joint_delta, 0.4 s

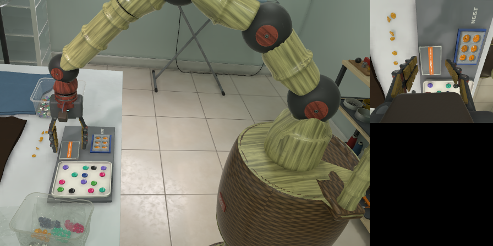R joints 22 47 15 78 0 40 68, 664 -256 784, 0 0 -100, -100 0 0, 75. Torso joints 200. Base. Camera 559 649 1527, -24 -79 -57, -97 19 14

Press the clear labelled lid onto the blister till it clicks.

R500507503497500492500500 B500500500
